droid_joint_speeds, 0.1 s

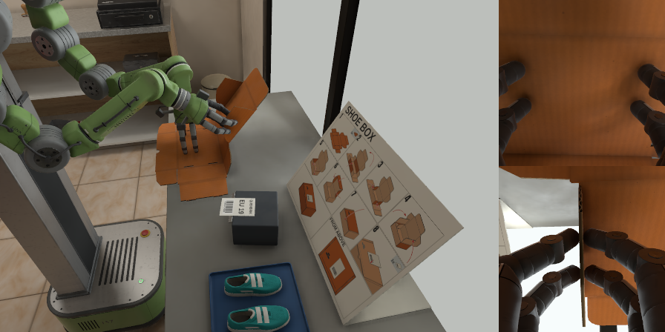R joints -19 -25 39 101 142 77 87, 561 -98 138, 80 1 -60, -1 100 0, 2, tips 19 -9 146, 18 9 146, -18 9 146, -18 -9 146. L joints -27 -10 40 79 127 139 65, 428 22 17, 1 0 -100, -1 100 0, 95, tips 18 55 147, 18 -56 147, -18 -55 146, -18 55 146. Torso joints 710. Base. Camera 483 -938 658, 12 77 -63, 98 -18 -2

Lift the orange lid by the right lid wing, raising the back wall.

[-0.13, -0.33, 0.21, 0.36, -0.21, 0.45, -0.13, 0.84, 0.000, -0.085, -0.002, 0.000, 0.074, -0.002, 0.000, 0.073, -0.003, 0.000, -0.073, -0.003, 0.05, -0.13, 0.45, -0.05, -0.40, 0.52, -0.44, 0.22, 0.000, 0.035, 0.000, 0.000, -0.021, 0.002, 0.000, -0.034, 0.000, 0.000, 0.037, 0.000, 0.001, 0.000, 0.000, 0.00]
